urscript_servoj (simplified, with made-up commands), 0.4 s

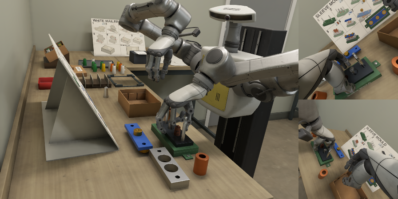R joints 111 35 -62 102 -97 85 -112, 469 115 153, 0 0 -100, 90 44 0, 27, tips 15 29 134, 25 72 136, 7 72 136, -11 43 71. L joints -34 123 39 142 69 -51 77, 501 303 47, 2 0 -100, -100 6 -2, 59, tips 12 -13 134, 26 -88 136, 7 -88 136, -11 -44 71. Torso joints 495. Base. Camera 882 892 388, -41 -84 -35, -91 41 8
right: servoj([1.9299, 0.6118, -1.0882, 1.7863, -1.6970, 1.4919, -1.9538])
right: rq_move(189)
right: set_thumb([0.015, 0.029, 0.134])
right: set_index([0.025, 0.072, 0.136])
right: set_middle([0.007, 0.072, 0.136])
right: set_ring([-0.011, 0.043, 0.071])
left: servoj([-0.5981, 2.1478, 0.6820, 2.4781, 1.2002, -0.8891, 1.3445])
left: rq_move(110)
left: set_thumb([0.012, -0.013, 0.134])
left: set_index([0.026, -0.088, 0.136])
left: set_middle([0.007, -0.088, 0.136])
left: set_ring([-0.011, -0.044, 0.071])
set_torso([0.495])
set_base([0.000, 0.000, 0.0000])

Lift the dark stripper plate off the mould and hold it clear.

right: servoj([1.9293, 0.6115, -1.0885, 1.7851, -1.6971, 1.4914, -1.9548])
right: rq_move(190)
right: set_middle([0.007, 0.073, 0.136])
right: set_ring([-0.011, 0.043, 0.072])
left: servoj([-0.6311, 2.1519, 0.6607, 2.4859, 1.1329, -0.8655, 1.3835])
left: set_index([0.025, -0.088, 0.135])
left: set_middle([0.006, -0.089, 0.136])
set_base([0.000, 0.000, 0.0001])
